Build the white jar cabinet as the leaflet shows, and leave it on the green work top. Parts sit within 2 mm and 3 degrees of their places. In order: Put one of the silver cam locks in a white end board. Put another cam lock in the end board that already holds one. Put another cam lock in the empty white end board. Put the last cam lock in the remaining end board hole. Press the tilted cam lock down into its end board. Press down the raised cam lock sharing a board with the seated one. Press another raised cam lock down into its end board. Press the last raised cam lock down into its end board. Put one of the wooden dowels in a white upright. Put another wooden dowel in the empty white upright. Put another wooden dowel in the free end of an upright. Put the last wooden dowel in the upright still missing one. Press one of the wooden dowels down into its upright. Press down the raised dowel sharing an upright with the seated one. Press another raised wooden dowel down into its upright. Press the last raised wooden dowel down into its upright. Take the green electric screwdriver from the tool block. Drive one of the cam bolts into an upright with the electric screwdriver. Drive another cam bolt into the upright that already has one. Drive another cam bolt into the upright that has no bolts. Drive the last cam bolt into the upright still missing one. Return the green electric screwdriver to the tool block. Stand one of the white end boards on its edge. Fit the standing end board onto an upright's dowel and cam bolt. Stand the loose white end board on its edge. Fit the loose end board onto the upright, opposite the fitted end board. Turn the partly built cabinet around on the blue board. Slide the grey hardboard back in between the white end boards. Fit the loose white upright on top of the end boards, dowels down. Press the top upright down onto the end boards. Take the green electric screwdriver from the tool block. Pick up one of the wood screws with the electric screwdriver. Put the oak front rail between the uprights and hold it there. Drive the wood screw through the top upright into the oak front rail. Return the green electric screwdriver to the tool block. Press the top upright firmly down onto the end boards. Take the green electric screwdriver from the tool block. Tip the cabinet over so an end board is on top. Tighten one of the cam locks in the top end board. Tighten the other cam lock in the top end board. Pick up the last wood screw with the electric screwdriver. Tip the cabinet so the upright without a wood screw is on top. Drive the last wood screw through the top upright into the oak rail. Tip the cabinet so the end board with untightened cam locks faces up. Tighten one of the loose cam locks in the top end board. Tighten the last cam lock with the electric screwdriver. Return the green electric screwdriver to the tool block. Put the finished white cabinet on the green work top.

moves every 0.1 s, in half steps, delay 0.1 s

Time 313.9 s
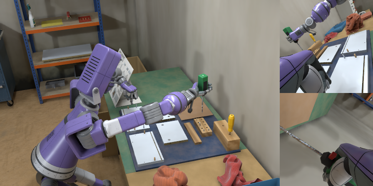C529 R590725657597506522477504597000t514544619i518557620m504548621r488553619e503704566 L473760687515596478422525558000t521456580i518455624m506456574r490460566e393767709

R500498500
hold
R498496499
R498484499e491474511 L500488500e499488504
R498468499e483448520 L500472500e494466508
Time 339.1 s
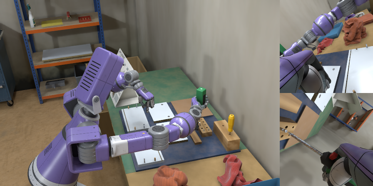C529 R583738642584505554446501584000t515545619i522557621m504548621r488554620e510720540 L497747640507598483424516564000t521456580i517452625m506456574r490460566e415738685

R494500495505500497500
R489500491509500492500
R489500485513500490500
R487496484515500489500
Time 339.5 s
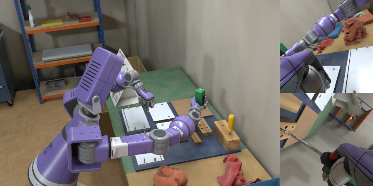C529 R582738641584500554446499584000t515545619i522557621m504548621r488554620e510724537 L497747640507598483424516564000t521456580i517452625m506456574r490460566e415738685

R487498484515500489500
R487498484515500489500
R487498484515500489500
R487498484515500489500e493538484
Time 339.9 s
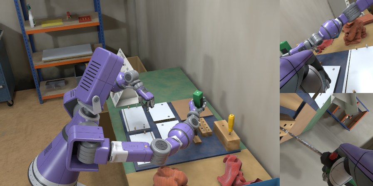C529 R579737638584487553446495584000t515545619i522557621m504548621r488554620e509734532 L497747640507598483424516564000t521456580i517452625m506456574r490460566e415738685

R489498485513500490500
R490498487512500492500
R492496494507500495500
hold
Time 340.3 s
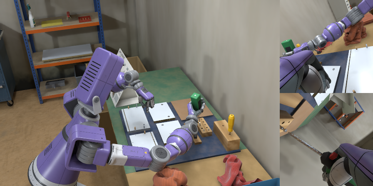C529 R577736635582476551445491583000t515545619i522557621m504548621r488554620e508741529 L497747640507598483424516564000t521456580i517452625m506456574r490460566e415738685

hold
hold
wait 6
R500500500
R500504500502500501500
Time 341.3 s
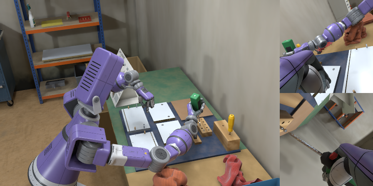C529 R577736635582476551446491583000t515545619i522557621m504548621r488554620e507742529 L497747640507598483424516564000t521456580i517452625m506456574r490460566e415738685

R502508501t503535478i498484494
R502508501500500500500
R500508503
R503510503
